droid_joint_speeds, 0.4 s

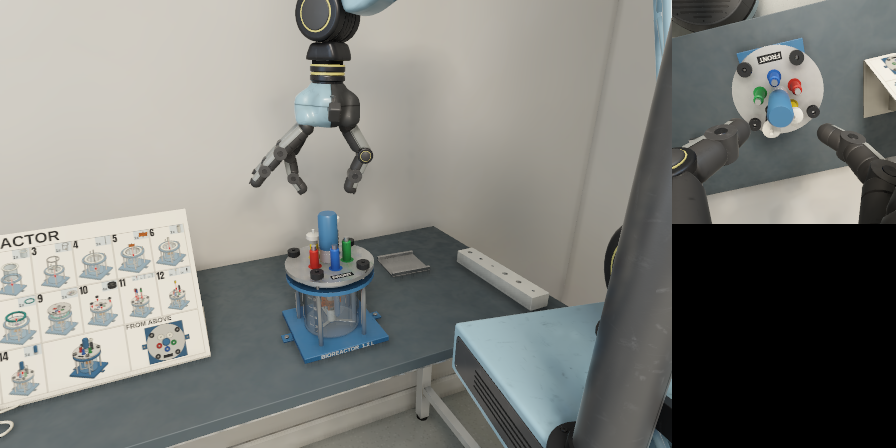R joints 10 10 58 112 -8 59 -34, 450 366 329, 1 6 -100, 9 99 6, 67, tips 0 -46 176, 30 124 157, 0 44 178, -30 125 156. Torso joints 453. Base. Camera -278 473 535, 92 -15 -37, -18 -98 -4

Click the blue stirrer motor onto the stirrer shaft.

[0.04, -0.11, 0.02, -0.03, 0.11, 0.08, -0.07, 0.54, 0.000, 0.000, 0.000, 0.000, 0.000, 0.000, 0.000, 0.000, 0.000, 0.000, 0.000, 0.000, 0.000, 0.000, 0.000, 0.000]
